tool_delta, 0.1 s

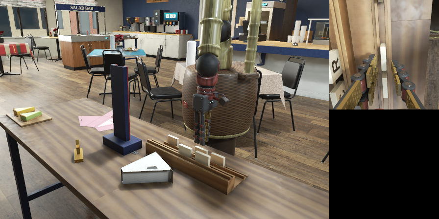R 152 415 891, 0 100 1, 70 -1 71, 26. Base. Camera 511, 0 32 95, 100 -1 0

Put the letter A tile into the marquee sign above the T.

R500500507 B500500500
